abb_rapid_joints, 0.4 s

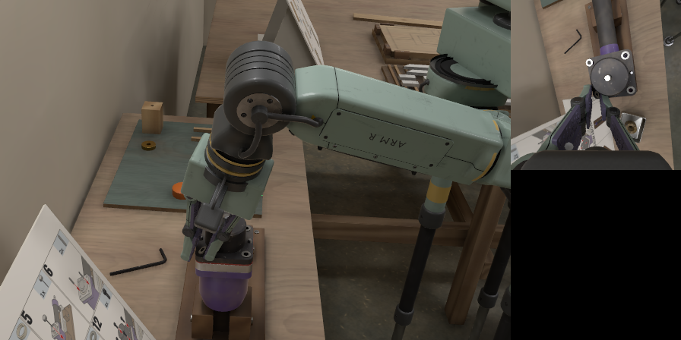R joints -74 109 76 85 58 93 -76, 726 183 191, 13 -28 -95, -83 50 -26, 13. Torso joints 581. Camera 898 758 666, -32 -79 -52, -94 34 6
MoveAbsJ [-73.9,108.6,76.1,85.3,58.4,92.6,-75.5], vmax, fine, tool0;
g_MoveTo 12.8;
Set_torso [581.4];

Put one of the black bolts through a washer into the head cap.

MoveAbsJ [-74.1,109.6,75.2,84.1,57.6,93.9,-75.0], vmax, fine, tool0;
g_MoveTo 20.8;
